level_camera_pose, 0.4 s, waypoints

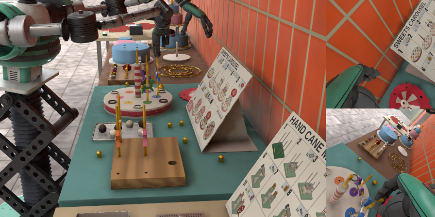R -27 378 1593, 0 100 0, -13 0 99, 1, tips 15 41 122, 21 58 126, 6 57 125, -10 40 66, -22 39 60. L 141 313 1693, 0 100 0, -92 -1 39, 96, tips 15 12 123, 21 -106 124, 4 -106 125, -13 -107 122, -28 -104 102. Base. Camera 573, 0 37 93, 100 1 0
R493594648500600500487500599001t500500500i500500500m500500500r500500500l500500500 L535578673500600500408499539096t500500500i500500500m500500500r500500500l500500500 B500500500

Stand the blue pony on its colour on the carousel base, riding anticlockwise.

R493595650500600500487500599000t500503499i499498499m500499500l500500499
